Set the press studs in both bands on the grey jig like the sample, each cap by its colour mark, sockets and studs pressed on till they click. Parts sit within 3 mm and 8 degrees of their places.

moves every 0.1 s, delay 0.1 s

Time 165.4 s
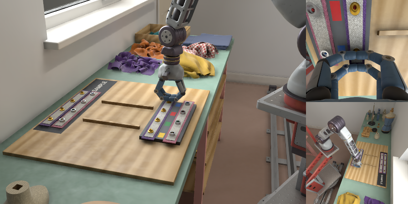C524 R516635561499600498404500528000t519493627i518503627m482505630r482495630e553488540

R497490489t500501503i500501503
R494495481t500504501m500498499r500502499
R492498473t500505500
R492499469t500509493i500485490m500484489r500516489
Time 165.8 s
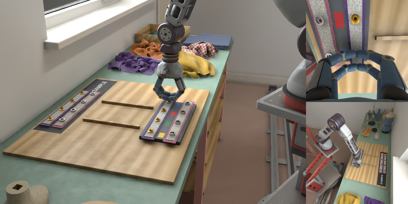C524 R514632555500600500404500528000t519493631i518506631m482506631r482493632e552485534

R492500470t500517485i500473477m500472477r500528476
R493502476t500522479i500467466m500467466r500534466
R495504484t499520481i500469469m500469470r500531469
R497507491t499516486i500474477m500473476r500527476
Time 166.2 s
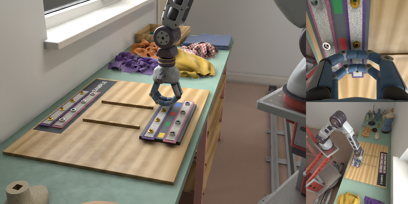C524 R511633543500600500404500528000t519494629i518504629m482505630r482495630e549485527

R499511496t499512490i500479483m500478482r500522482
R500514499t501508493i500485488m500483487r500517487
R501518500t501515489i500477481m500475478r500525478
R502520500t500520485i500471473m500469468r500531468
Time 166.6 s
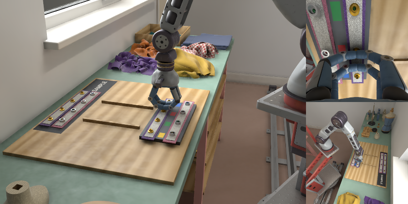C524 R510635542499600499404500527000t518493626i518503626m482505630r482495630e547487528

Rt500521488i500471477
R502511500
R501497500t500494506i500505506m500500501r500500501
R504490499t500497505i500501505
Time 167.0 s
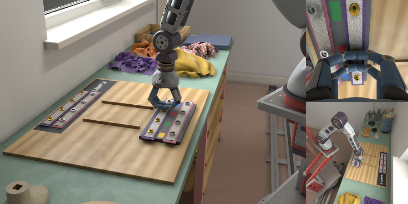C524 R510635542499600498404499527000t518494626i518504627m482505630r482495630e548486528

R509490497t500500503i500501503
R516494496t500504501i500499501m500498499r500502499
R524498494t500505500
R527499493t500507495i500489493m500488492r500513492
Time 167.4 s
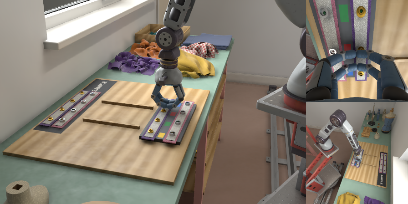C524 R516632541500600500404500528000t518493631i518506631m482506631r482493632e552482526

R526501492t500515488i500476481m500475480r500525480
R521502494t500522480i500467468m500467468r500533467
R514504496t500520481i500469469m500469469r500531468
R508507498t500516486i500474477m500473476r500527475
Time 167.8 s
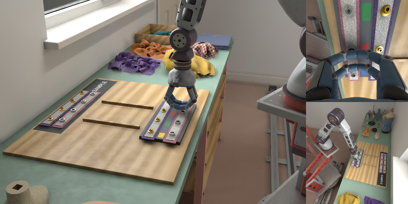C524 R526633538500600500404500528000t518495629i518504630m482505630r482495630e554480526

R504512499t500512489i500479482m500478481r500522481
R501515500t500508493i500484488m500483487r500517487
R501518500r500517486
R501520500t500517489i500474480m500472474r500528474
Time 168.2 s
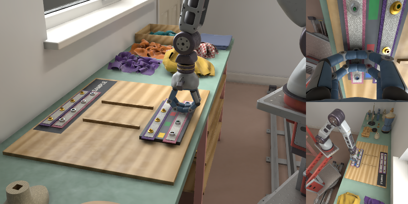C524 R527636537499600499404499528000t518493626i518504626m482505630r482495630e552483528

Rt500520488i500471477m500469468r500531468
R501511500t500520490i500470479
R501497500m500468469r500532468
R501490500t500495506i500505506m500500501r500500501
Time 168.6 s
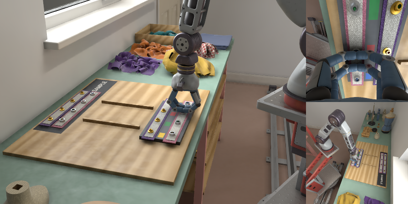C524 R527635537499600499404499528000t518494628i518504628m482505630r482495630e553482527

R501492500t500498503i500502503
Rt500502502i500501502m500499501r500501501
Rt500509495i500486492m500486491r500515490
Rt500517486i500474478m500474478r500527477
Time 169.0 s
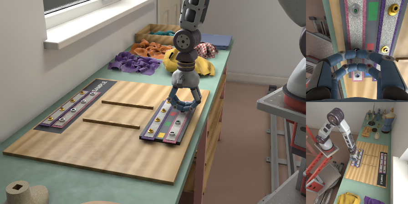C524 R527633537500600500404500528000t518493631i518505631m482506631r482494632e554480526

R498499497t500523479i500467466m500466466r500534465
R496497490t500522481i500468468r500533467
R494497481t500520483i500470471m500469470r500531470
R492498472t500516486i500474477m500473476r500527475
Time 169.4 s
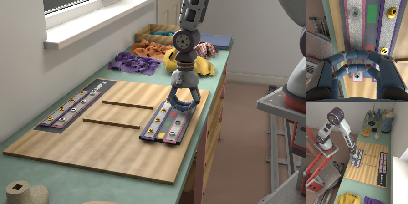C524 R526632533500600500404500528000t518495629i518504630m482505630r482495630e554480523

R491500468t500512489i500479482m500478481r500522481
R492501470t500508492i500485487m500483486r500517486
R493502476t500504495i500491492m500489491r500511491
R495504484t500500499i500498497m500496496r500504496
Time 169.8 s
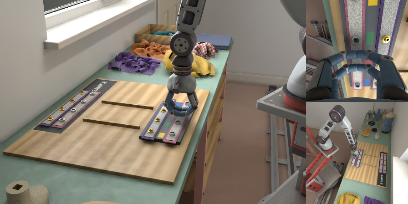C524 R523632521500600500404500528000t518493629i518503629m482505630r482495630e551480514

R497508491t500497501i500502501m500501499r500500499
R499512496t500497501i500502501r500500499
R500515499r500500499
R501517501t500507497i500490494m500487492r500512491
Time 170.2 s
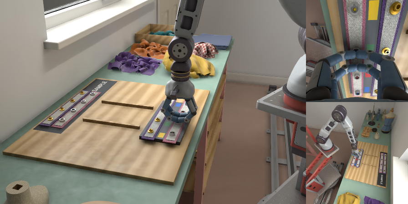C524 R521635518500600500404500528000t518491627i518505627m482507629r482493630e548482513

R502519500t500516491i500478484m500475479r500524479
Rt500521488i500472478m500469470r500531470
R501509501t500520492i500472482m500470472
R501496501i500471482r500531472
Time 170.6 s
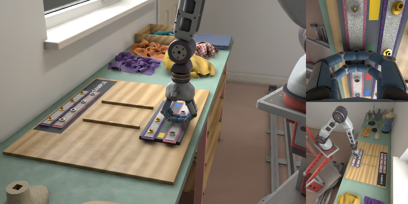C524 R521636518499600498404499527000t518493623i518505623m482505628r482494628e547483514

R497488502t500520490i500470479m500469472
R491489503t500520485i500470473r500532471
R484493505t500521482i500470470
R476498507t500521482m500469470r500532470
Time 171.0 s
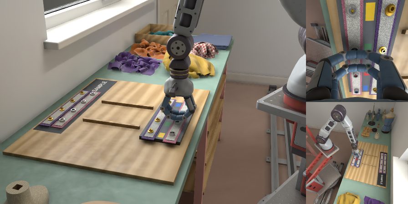C524 R518632519500600500404500528000t518494629i518503629m482505629r482495629e549481513

R473500508m500468470r500532469
R474500507t500521482i500469470r500533469
R479501506
R485504504t500520483i500471472m500470471r500531470
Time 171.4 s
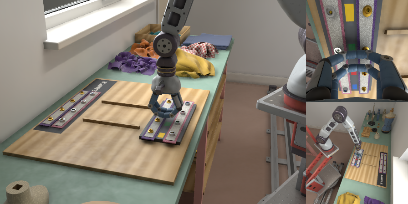C524 R508632522500600500404500528000t518494629i518504629m482505630r482495630e546484514

R491507503t500516487i500475478m500473476r500527476
R497512501t500512490i500480483m500478482r500522482
R500514500t500508493i500485488m500483487r500516487
R501518500t500514489i500477481m500475478r500524478
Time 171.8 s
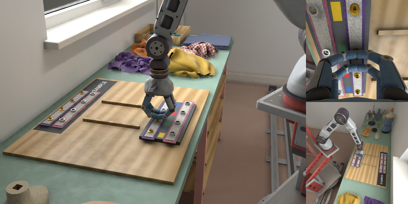C524 R505635523500600500404500527000t518493628i518503628m482505630r482495630e544487515

R502519500t500520485i500471474m500469468r500531468
R502518500t500520488i500471477m500469469
R502511500t500521489i500471478
R501497500
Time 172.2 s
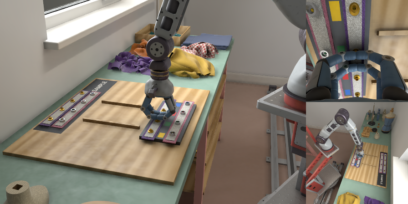C524 R505636523499600498404499527000t518493624i518504625m482505630r482495630e544487516

R500489497i500470477r500532469
R497490490t500521484i500470472m500468469
R495494480i500469470
R492498472t500521482r500533469
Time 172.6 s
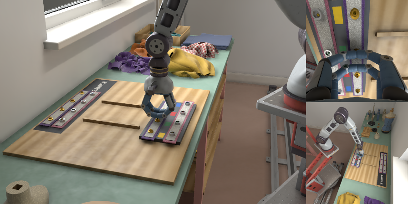C524 R504632518500600500404500528000t518494629i518504629m482505630r482495630e545485511

R491499469
R492501471r500533468
R494502476
R495503484t501520483i500471472m500469470r500531470
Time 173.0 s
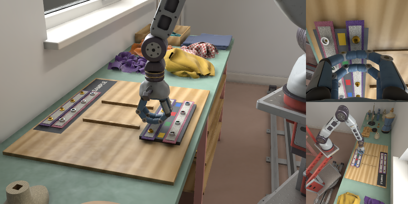C524 R500632506500600500404500528000t518494629i518504629m482505630r482495630e543485503

R497507491t501516487i500475478m500473476r500527476
R499512496t501512490i500480483m500478482r500522481
R500515499t500508493i500485488m500483487r500517487
R501518500t500514489i500477481m500475478r500525478
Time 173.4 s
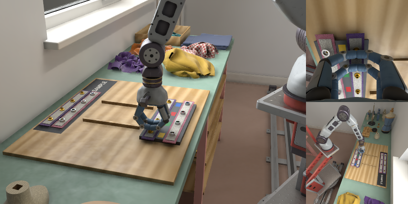C524 R499635504500600500404500528000t519494628i518503628m482505630r482495630e541488502

R501519500t500520485i500472474m500469468r500531468
R502518500t500520488i500471477
R502511500i500471478
R501497500t500521489r500532468
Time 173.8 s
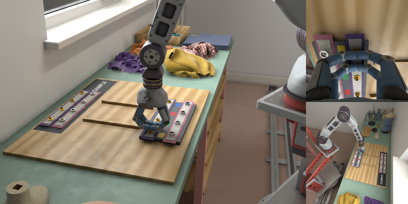C524 R499636504498600498404499527000t519493625i518504625m482505630r482495630e541488503

R504489499i500470477m500468469
R510490497t500521484i500470472
R516494495i500469470
R524498494t500521482r500533468
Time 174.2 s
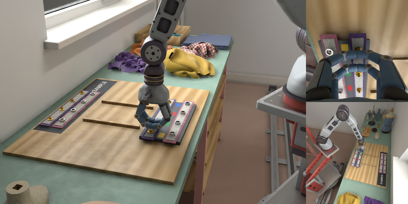C524 R503632502500600500404500528000t519494629i518504629m482505630r482495630e544484501

R527500493
R526501493
R521502494
R514503496t499520483i500471472m500469470r500531470
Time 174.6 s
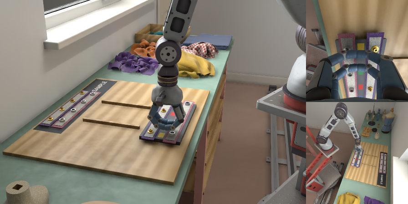C524 R514632499500600500404500528000t519494629i518504629m482505630r482495630e547481499

R508507497t499516487i500475478m500473476r500527476
R503512499t499512490i500480483m500478481r500522481
R501515500t500508493i500485488m500483487r500516487
R501518501r500517486
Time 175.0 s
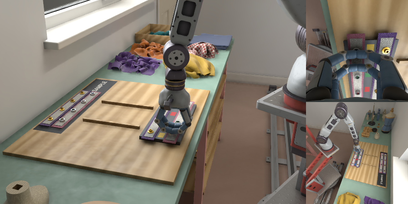C524 R516635499499600499404500528000t519494627i518504627m482505630r482495630e545483499

R501520501t500517488i500474479m500472474r500528473
Rt500520488i500471477m500469468r500531468
R502510500t500520490i500471479m500469469
R501497500i500470479r500532469
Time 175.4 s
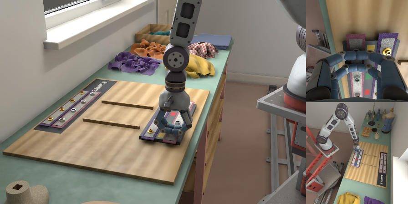C524 R516636499499600498404499528000t519494625i518504625m482505629r482495630e545483499

R500490500t500520488i500470477
R500492501t500521484i500469472m500468469
R500496501
R500499500i500469470r500533469
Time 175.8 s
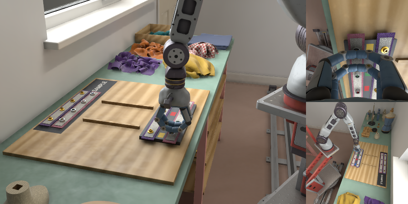C524 R516633499500600500404500528000t519494629i518504629m482505629r482495630e547481499

Rt499521482
R500498500t499519485i500471474m500470473r500530473
R500493500t500503498i500489493m500488492r500512492
R500487500t500481506i500520507m500519506r500481506
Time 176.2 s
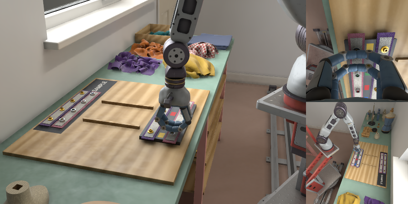C524 R516632499500600500404500528000t518494629i518504629m482505630r482495630e548480499

R499481501t500470508i500536509m500534508r500466508
R498476504t500471507m500534508r500467508
R496471509m500522504
R493469514
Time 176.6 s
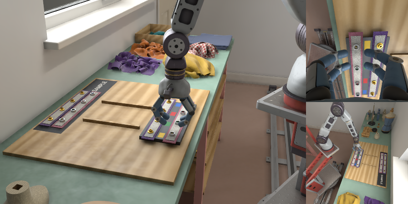C524 R516623500500600500404500528053t518465637i518534638m482534638r482466639e556473500

R491471518t500499500i500502500m500502500
R491476519
R492481516r500500499
R493486512t500499501m500499500r500501500
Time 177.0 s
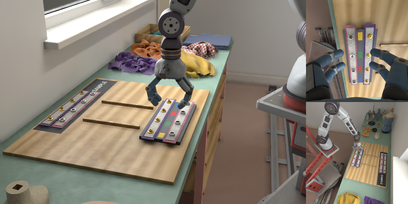C524 R512610508500600500404500528060t518463638i518539638m482539639r482461639e564469503

R496491508
R498495505
hold
hold
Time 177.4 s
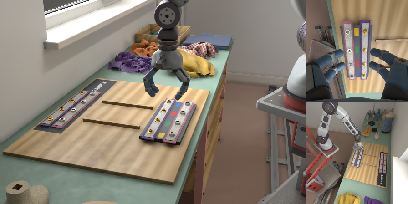C524 R511608511500600500404500528061t518462639i518539638m482538639r482462639e565468504

hold
hold
hold
hold
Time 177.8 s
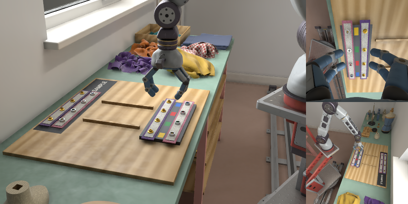C524 R511608511500600500404500528061t518462639i518539638m482538639r482462639e565468504

hold
hold
hold
hold
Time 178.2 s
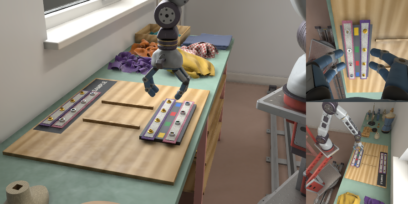C524 R511608511500600500404500528061t518462639i518539638m482538639r482462639e565468504

done
